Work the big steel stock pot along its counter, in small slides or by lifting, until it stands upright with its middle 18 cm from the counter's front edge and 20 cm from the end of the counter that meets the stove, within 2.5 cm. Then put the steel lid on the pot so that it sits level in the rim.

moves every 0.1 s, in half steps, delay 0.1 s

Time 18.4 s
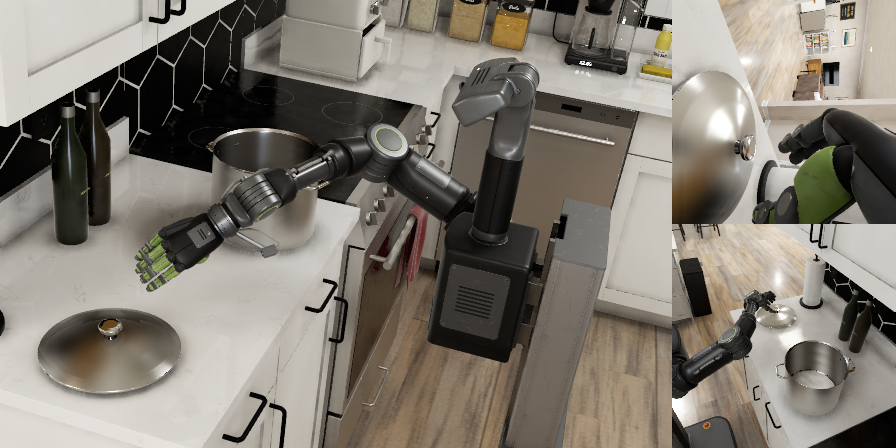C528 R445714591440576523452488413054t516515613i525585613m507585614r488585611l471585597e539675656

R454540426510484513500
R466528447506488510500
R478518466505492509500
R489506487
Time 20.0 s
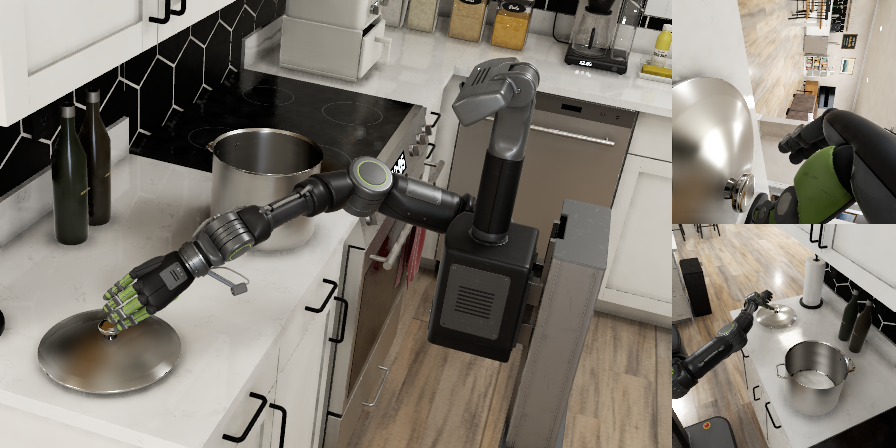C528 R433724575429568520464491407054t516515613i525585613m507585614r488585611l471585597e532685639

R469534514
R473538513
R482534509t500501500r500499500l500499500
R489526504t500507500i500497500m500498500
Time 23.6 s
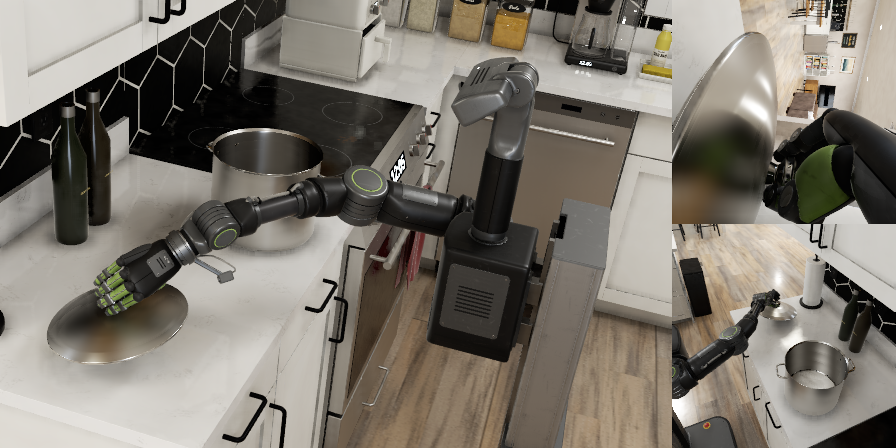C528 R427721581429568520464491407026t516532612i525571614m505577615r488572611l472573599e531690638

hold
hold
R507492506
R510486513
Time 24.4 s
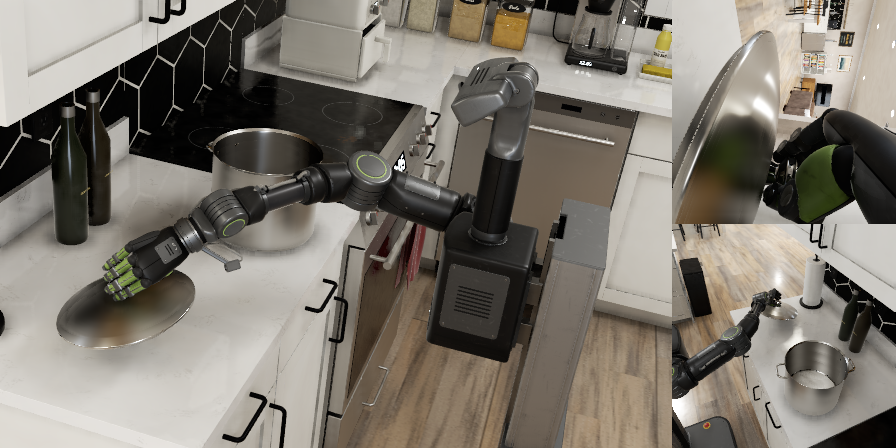C528 R430717587428566521464490407025t516532612i525571614m506577616r488569611l472570599e533685645

R537442567499504509500
R538438569499504509500e540466570
R536436572499506509500e544474569
R537436574501506508500
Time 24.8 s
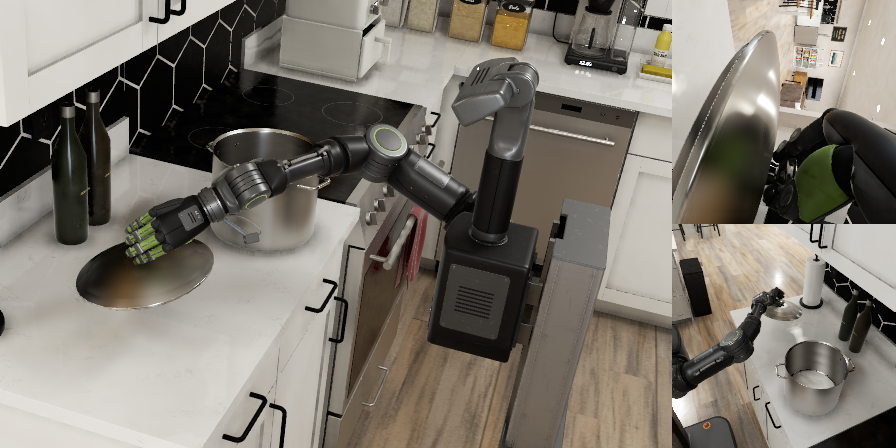C528 R437705601424561523462487408025t516532612i525571614m506577616r488569611l472570599e540676659

R539436573501504508500
R538438571499504509500
R538436571499504509500
R536438572501506508500e552496551
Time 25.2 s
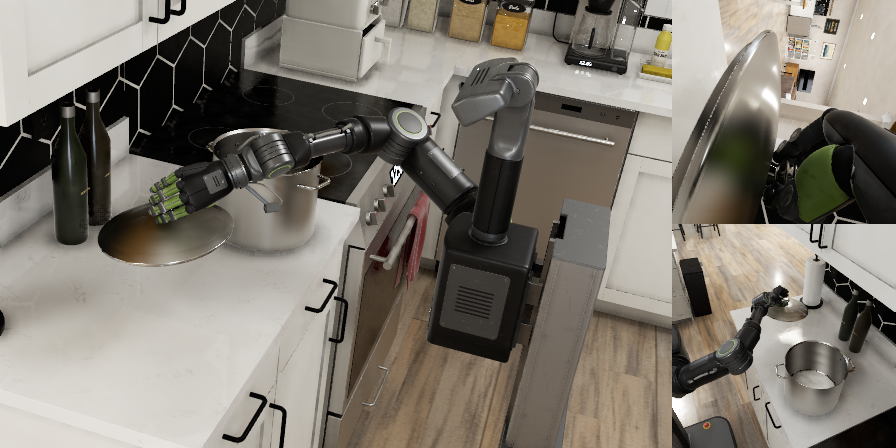C528 R444693616421556525460484410025t516532612i525570614m507577616r488569611l472570599e550672672

R540442575501506508500
R541448578500506511500
R543454582499504509500t505528488i498491499
R543464584500506506500
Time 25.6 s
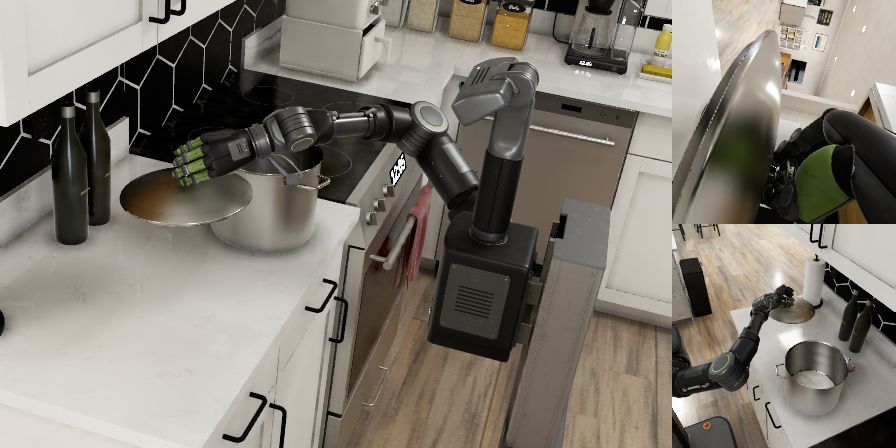C528 R451683630419552528458482411025t516532612i525570614m507577616r488569611l472570599e561671682

R542474587501506504500
R542482587501506502500e553530537
R543492588502506499500e552536535
R545498588501506497500
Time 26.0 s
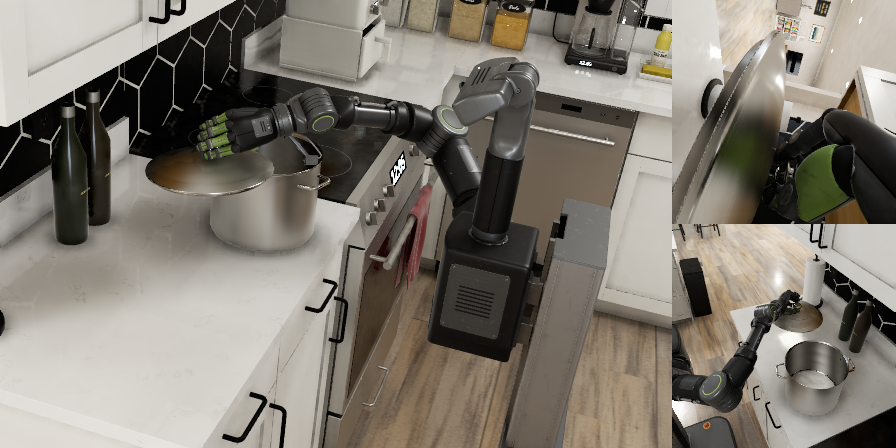C528 R459678648418549531455480413025t517531612i525570614m507576616r488569611l472570599e574675691

R546502590502506499500
R545502588500506500500
R545504588500506500500
R543504588500506500500
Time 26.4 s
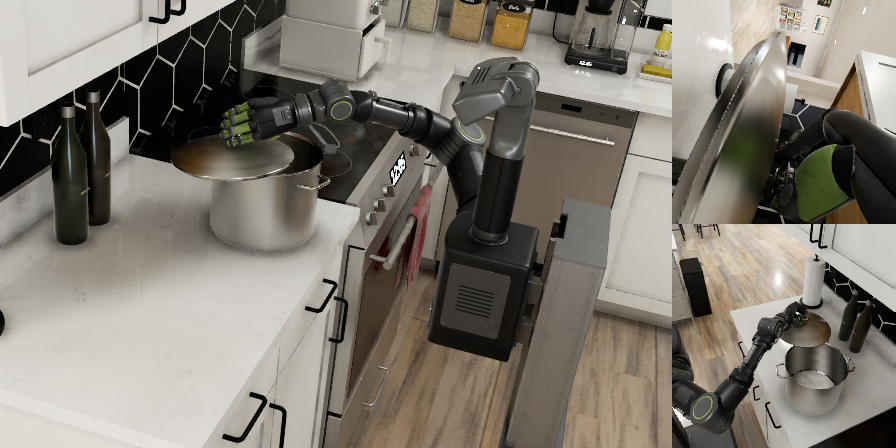C528 R469679670420549534451480415025t517531612i525569614m507576616r488569611l472570599e585683697

R543506588502506499500
R544506586501506497500
R542504580499506498500
R539502577500506500500
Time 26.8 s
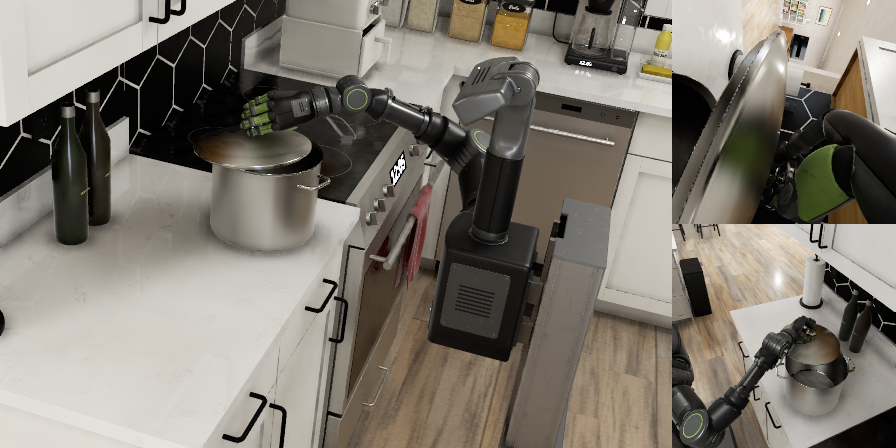C528 R478680689421549538448481417025t517531612i525569614m507576616r488569611l472570599e595690699

R532502565
R525500548500504500500
R518500530
R511498517
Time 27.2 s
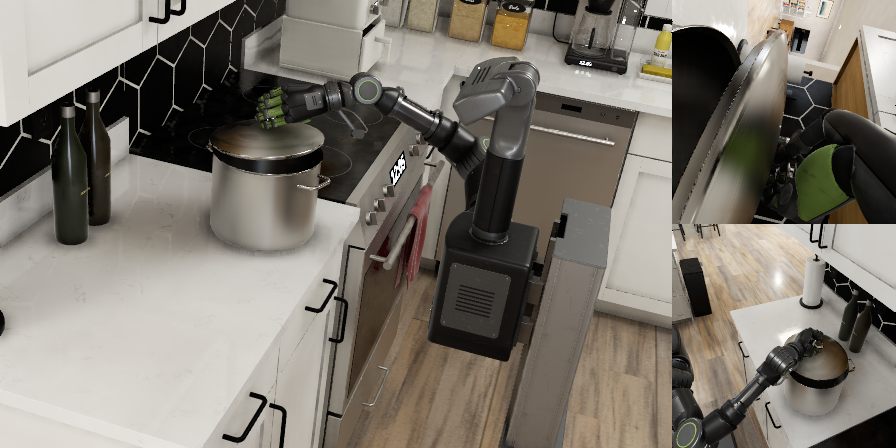C528 R484681701422549540446480418025t517531612i525569614m507575616r488569611l472570599e600694699

hold
R502496499
hold
hold
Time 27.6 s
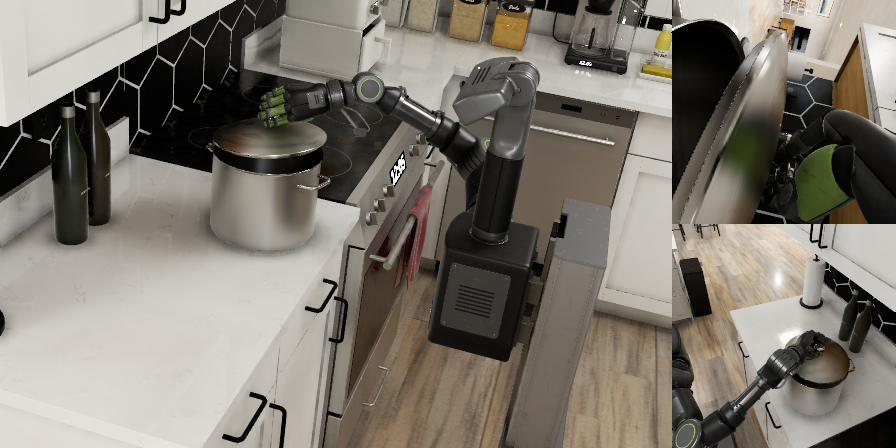C528 R485682703423549540445480419025t517531612i525569614m507575616r488569611l472570599e601694699

hold
hold
R502496495
R502496493
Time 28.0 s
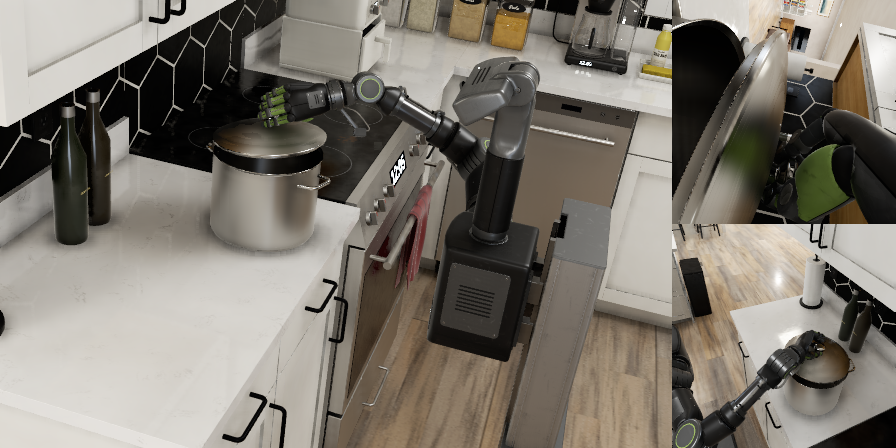C528 R485681703423549540445480419025t517531612i525569614m507575616r488569611l472570599e601694699

hold
hold
hold
R501498497503500501500
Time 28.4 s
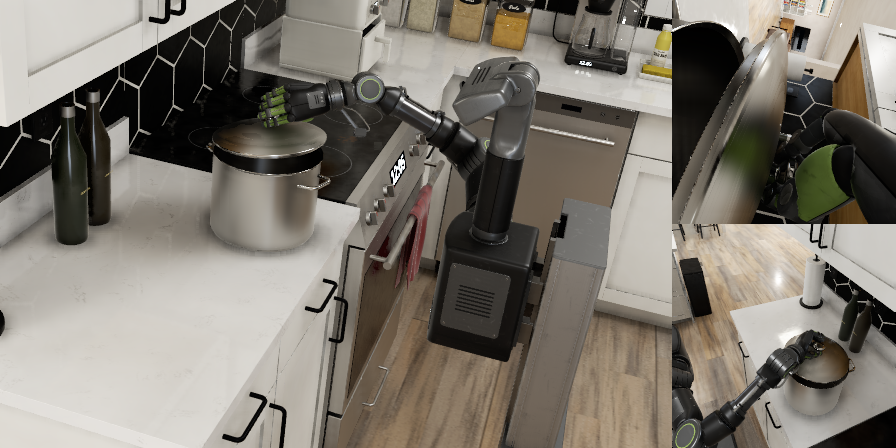C528 R485681703423549540445480419025t517531612i525569614m507575616r488569611l472570599e601694699

R501502497503500503500
R504508499504500505500
R504508499504500505500
R504508499504500505500
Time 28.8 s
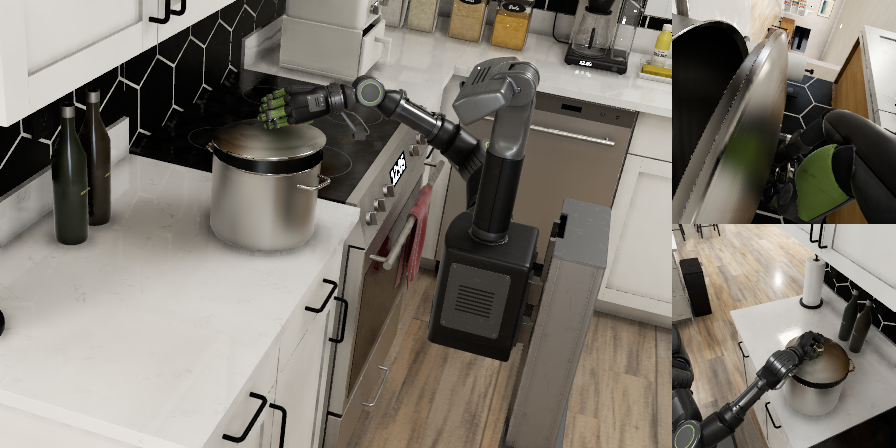C528 R485682703422547541446481418025t517531612i525569614m507575616r488569611l472570599e602695699

R503508497505500507500
R501508497505500507500
R503508497504500505500
R503508497504500505500
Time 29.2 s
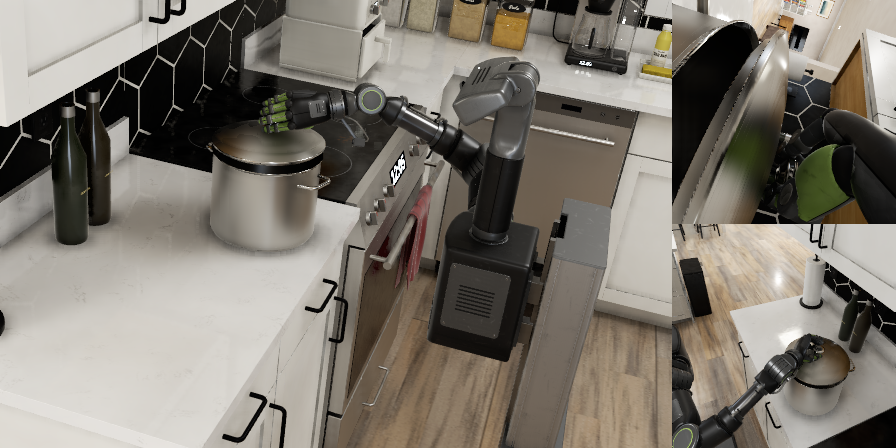C528 R485685703420542542447481418025t517531612i525569614m507575616r488569611l472570599e604697699

R501508497
R501508497
R501508497i498493499m500478492
R501508497
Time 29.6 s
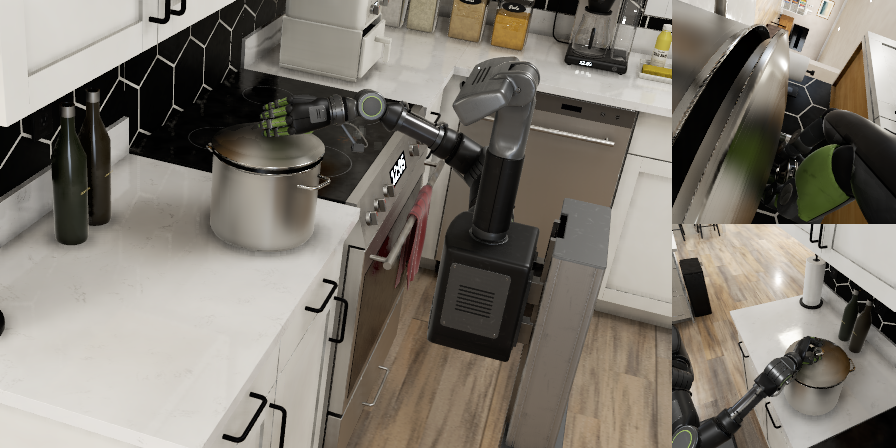C528 R485687704419540543447481417025t517531613i525569614m507575616r488569611l472570599e605699699

R501508497
R503508497
R501510497
R501510497
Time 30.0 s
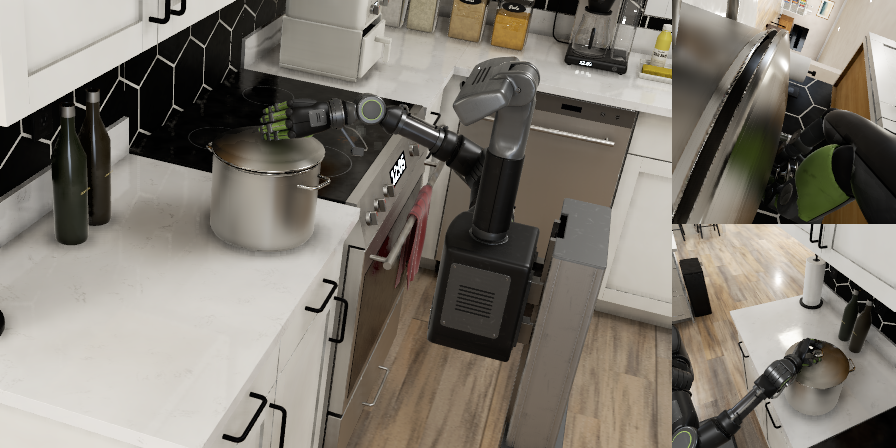C528 R485689704419539543447481417025t517531613i524569614m508575615r488569611l472570599e606699699

R501512497
R499498498500500500500
hold
hold
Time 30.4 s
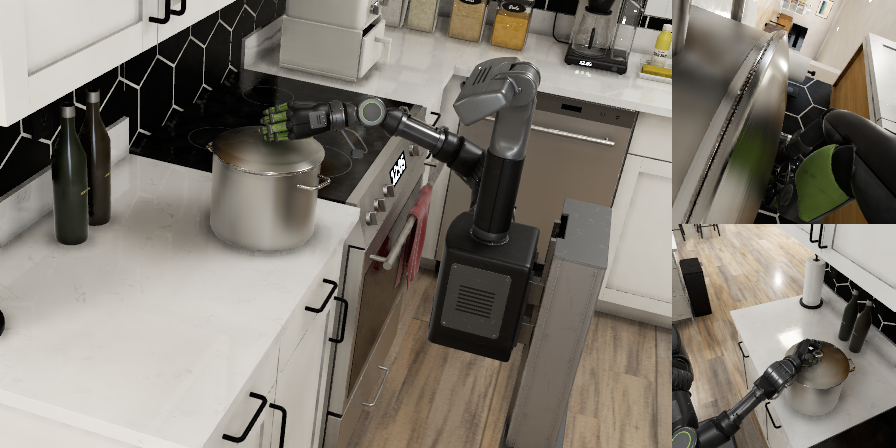C528 R485689704418539543447481417025t516531613i524569614m507575615r488569611l472570599e606700699

hold
hold
hold
Rt504525490i499495499m499481494
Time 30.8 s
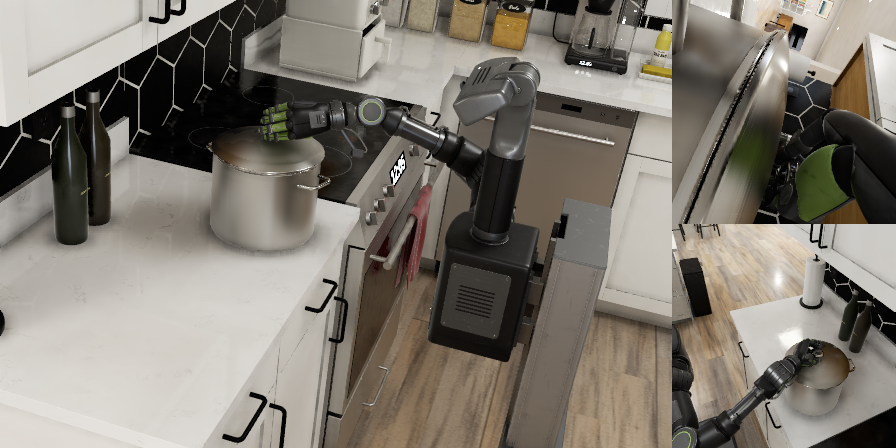C528 R485689704418539543447481417025t516531613i524569614m507575615r488569611l472570599e606700699

R501498497501500497500t501511497i500498500m500492498
Rt500499500i500501500m500501500
Rt500499500r500501500l500501500
Rt500498500i499502500m501502500r500503500l500502500
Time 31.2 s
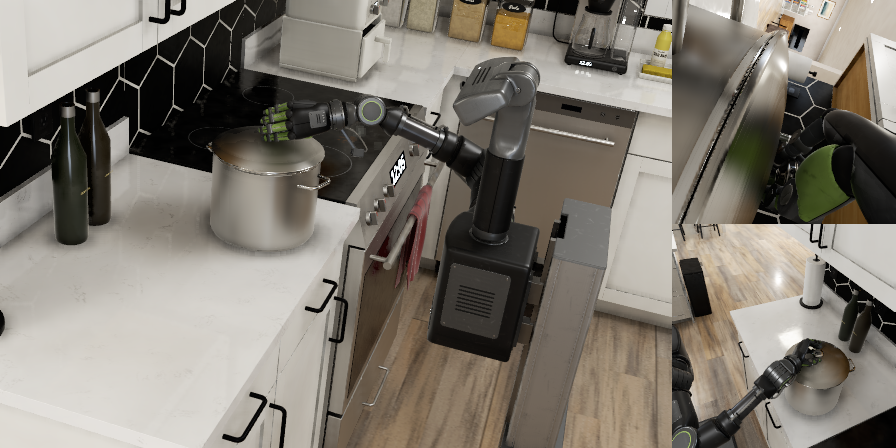C528 R485689703419539543447482417026t516530613i525569614m507576616r488569611l472570599e606700699

Rt500498500i499503500m500502500r500504500l500503500
Rt500495500i500506500m500504499r500506500l500506499
Rt501488500i500514500m500508499r500511500l500510498
Rt501486500i500516499m500505499l500509498
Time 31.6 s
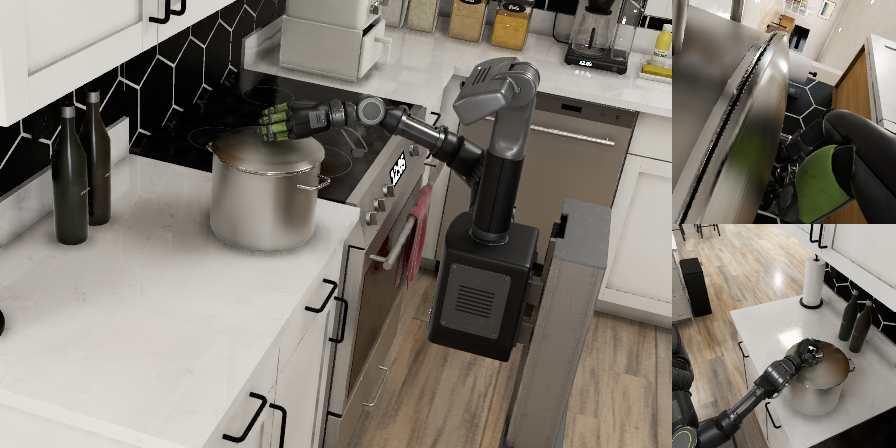C528 R485689703419539543447482417030t515529613i524570614m507579615r488572611l472573599e606700699

R499500498t501487500i500515499m499501499l500508498
Rt501491501i501504500
Ri501499500
Rt502494500i500499500m500502500r500504500l499506499
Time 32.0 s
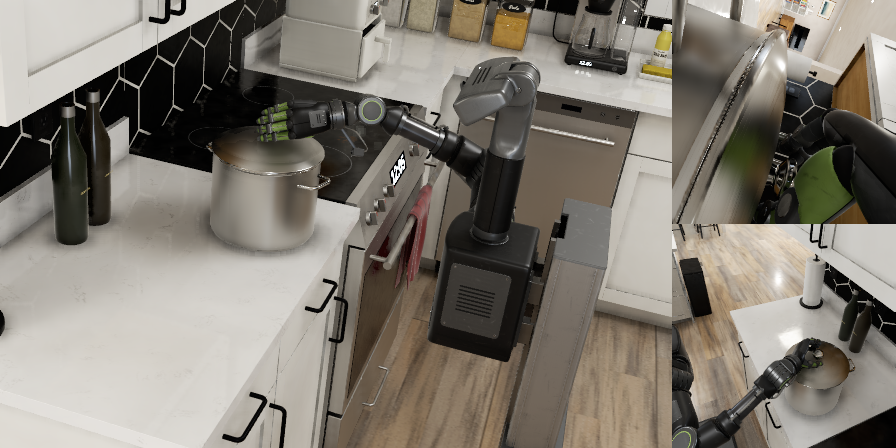C528 R485689704419539543447482417054t515514613i525585613m506583614r488582611l473579598e606700699

R501492497t502493499i500504499m500506500r500507500l499508498
R505482496l499508498
R512460491t501496500
R522442485t500502501
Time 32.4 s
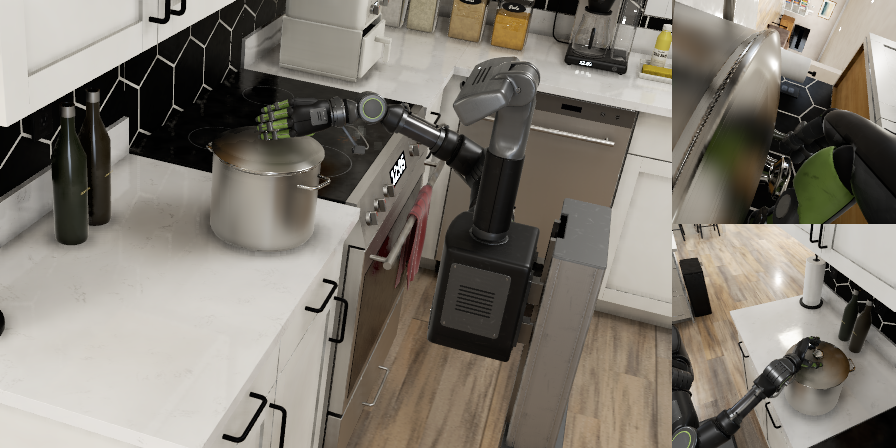C528 R486688704419540543447482417062t517508613i525586613m506587614r488587611l472586596e606699699

R542438475t499505501
R564448466
R579458461
R584464457
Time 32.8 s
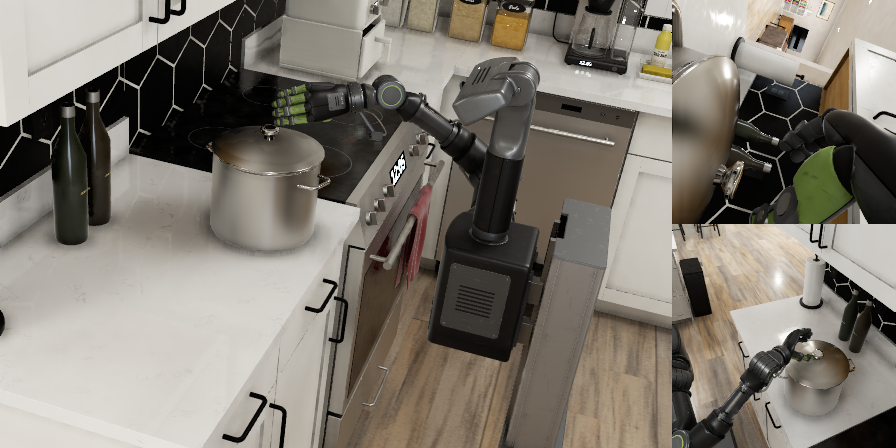C528 R496676698419539543447482417061t516511613i525588612m506588614r488588611l472588596e609700698

R577472459
R567476463
R549482472
R531490481
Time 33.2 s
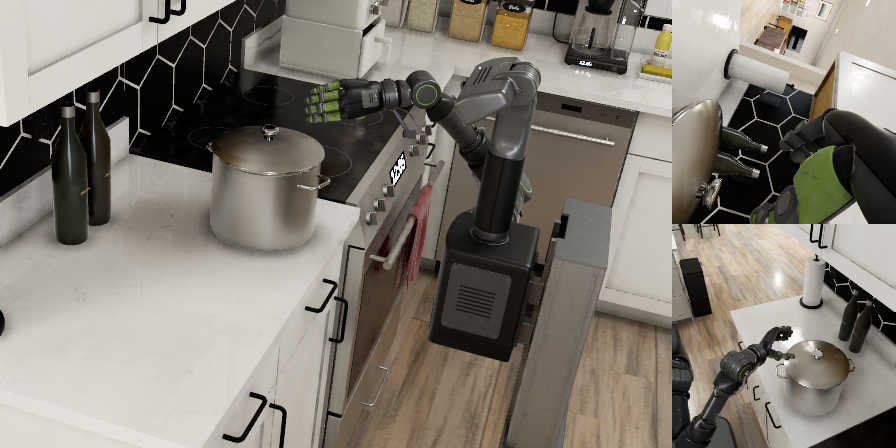C528 R512670691419539544447482417060t516512614i525588612m506588614r488588611l472588596e615707696

R515494490
hold
hold
hold
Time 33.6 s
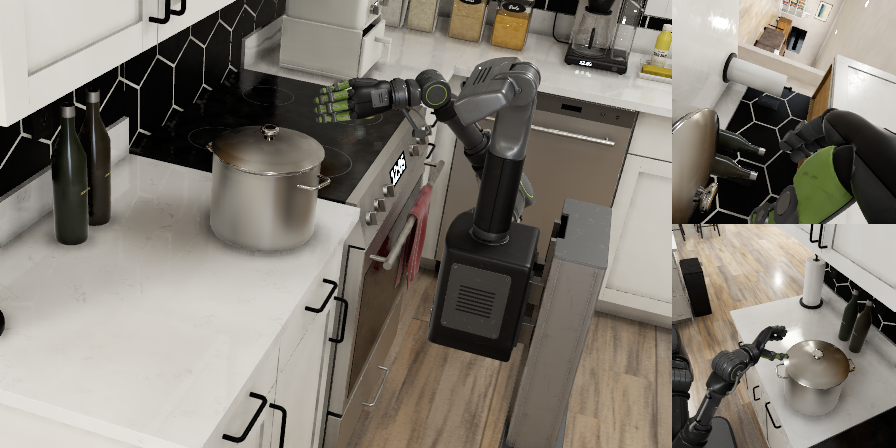C528 R515669689419539543447482417060t516512614i525588612m506588614r488588611l472588596e617708695

hold
hold
R497500497
hold
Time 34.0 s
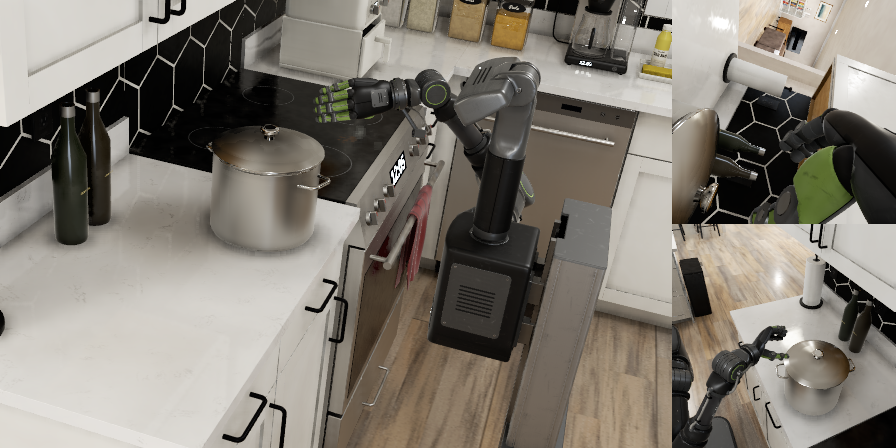C528 R515669689419539543447482417060t516512614i525588612m506588614r488588611l472588596e616708695

R497500499
hold
R499500498
hold
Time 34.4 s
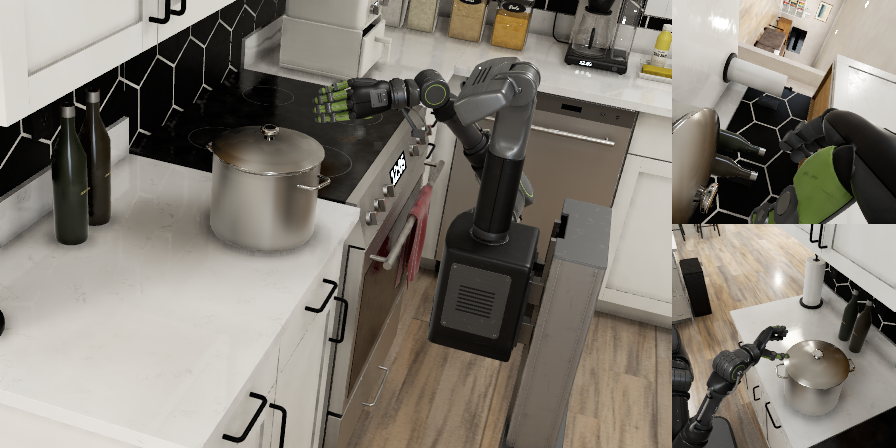C528 R514669690419539543447482417060t516512614i525588612m506588614r488588611l472588596e616708695

hold
hold
hold
hold
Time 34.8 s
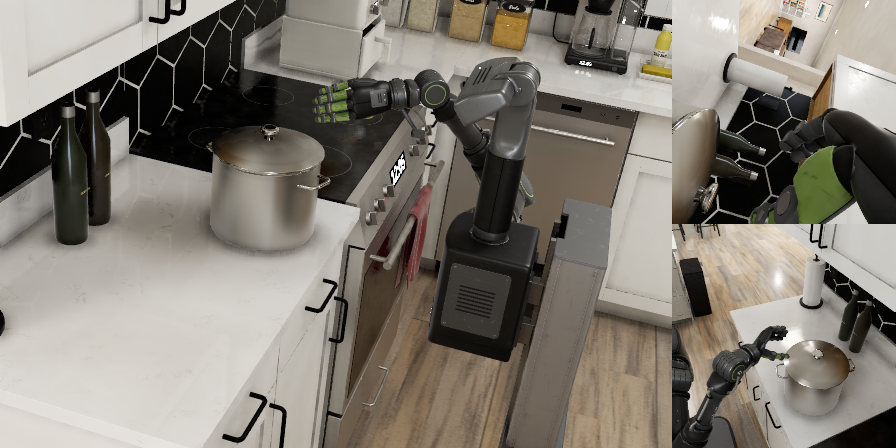C528 R514670689419539543447482417060t516512614i525588612m506588614r488588611l472588596e616708695

hold
hold
hold
hold
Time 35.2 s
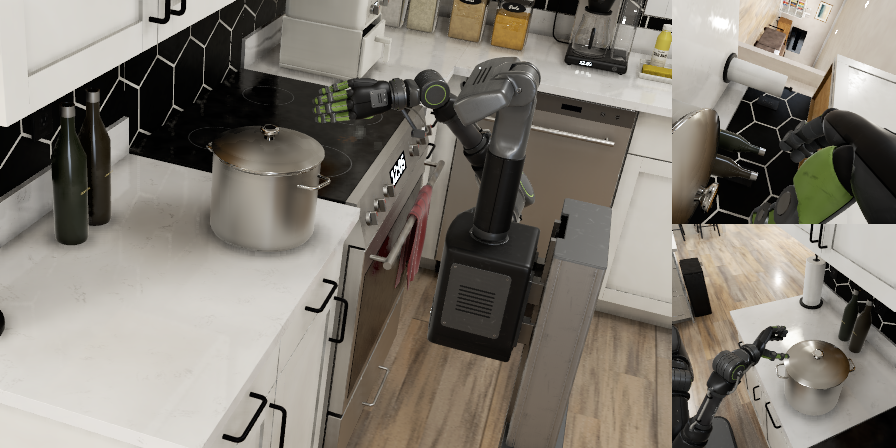C528 R514670689419539543447482417060t516512614i525588612m506588614r488588611l472588596e616708695

hold
hold
hold
hold
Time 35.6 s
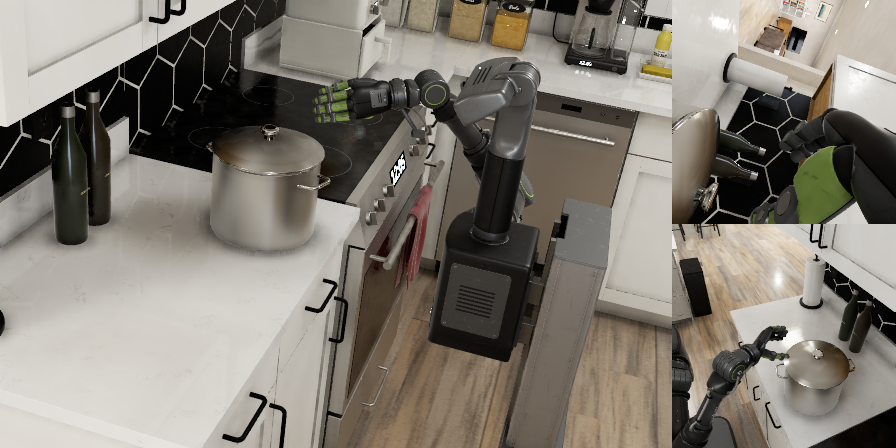C528 R514670689419539543447482417060t516512614i525588612m506588614r488588611l472588596e616708695

done
